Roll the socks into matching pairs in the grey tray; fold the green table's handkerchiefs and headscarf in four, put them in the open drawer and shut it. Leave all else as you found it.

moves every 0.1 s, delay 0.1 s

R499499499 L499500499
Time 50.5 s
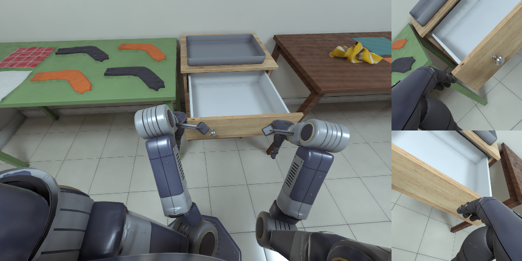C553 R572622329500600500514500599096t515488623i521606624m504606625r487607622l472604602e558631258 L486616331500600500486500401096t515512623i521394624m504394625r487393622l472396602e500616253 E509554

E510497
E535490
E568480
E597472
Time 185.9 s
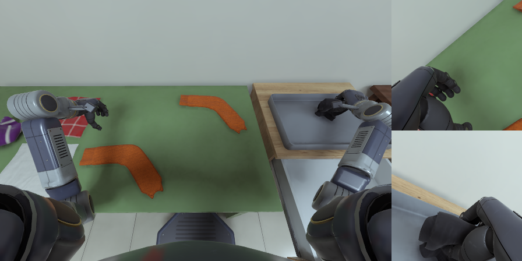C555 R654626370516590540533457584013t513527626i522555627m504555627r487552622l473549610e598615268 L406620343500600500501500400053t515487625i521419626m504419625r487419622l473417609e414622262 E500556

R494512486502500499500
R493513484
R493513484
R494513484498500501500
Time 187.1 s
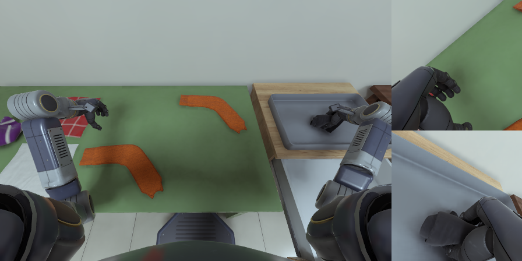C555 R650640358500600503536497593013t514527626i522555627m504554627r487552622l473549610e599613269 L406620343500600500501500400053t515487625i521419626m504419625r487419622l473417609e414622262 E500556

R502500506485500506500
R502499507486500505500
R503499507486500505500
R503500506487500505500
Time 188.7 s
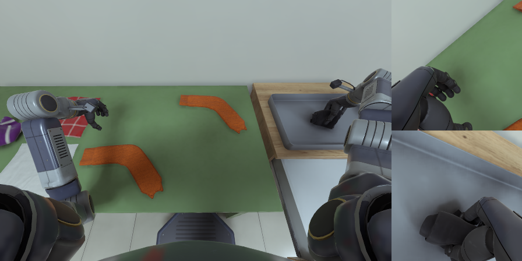C555 R651641362486592463533540586012t514527626i521555627m504554627r487552622l473549610e605578297 L406620343500600500501500400053t515487625i521419626m504419625r487419622l473417609e414622262 E500556

hold
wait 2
R499498498502501499500t500501500i500506501m499507501r500509502l497509502
R499497498503501499500t500487500i500519501m499522501r500523502l496526503
R499498498503500499500t501477499i500533499m500532500r499532500l499538499
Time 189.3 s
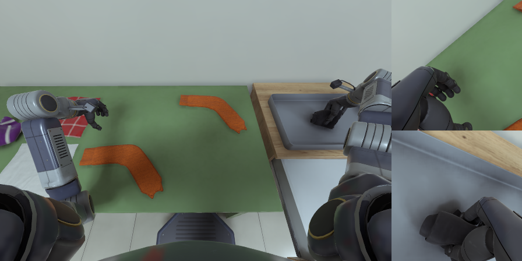C555 R651641362486592464534539586014t514527626i522556627m504555627r487553622l472551610e606581295 L406620343500600500501500400053t515487625i521419626m504419625r487419622l473417609e414622262 E500556

R499498498503500499500t501477498i499528498m501524498r501525499l502527498
R498499498502500499500i499518498m501516498r501513499l502515497
R499499498502500499500t500495499i500509498m500515497r501510499l502508497
R499500499503500499500i500505499m500513498
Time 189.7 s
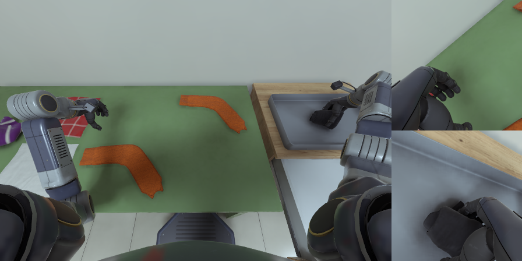C555 R651640362488594468535534587067t515504624i521588626m504584626r488585623l471587610e607586292 L406620343500600500501500400053t515487625i521419626m504419625r487419622l473417609e414622262 E500556

R499500499503500499500m500511498
R499499498503500500500i500499500m500507500
R500499498502500500500
R500498499502500499500m500501501
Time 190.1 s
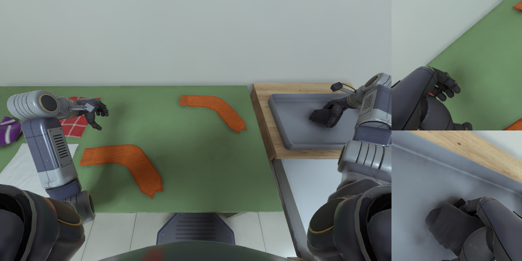C555 R651640362489595472535530589077t515503624i521592625m504596623r488591622l473589609e607590288 L406620343500600500501500400053t515487625i521419626m504419625r487419622l473417609e414622262 E500556

R499498499503500499500m500499501
R499499498503500499500m500498501
R499498498503500499500m500496501
R500497499503500499500m500495501
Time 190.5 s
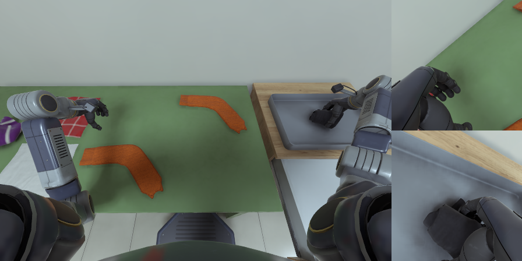C555 R651640362490597476535526590076t515503624i521591625m504596624r488591622l473589609e606593286 L406620343500600500501500400053t515487625i521419626m504419625r487419622l473417609e414622262 E500556

R499498499502500499500
R499497499502500499500
R499492498503500499500
R499487498504500498500
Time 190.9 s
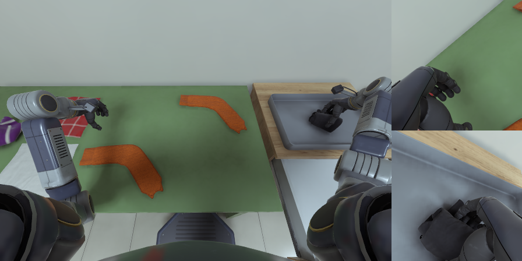C555 R651639362492598479536522591073t515503624i521591625m504591625r488591622l473589609e606596284 L406620343500600500501500400053t515487625i521419626m504419625r487419622l473417609e414622262 E500556

R500482498505500498500e503503492
R500479498505500498500e504502492
R499479498505499498500
R497479498505499498500
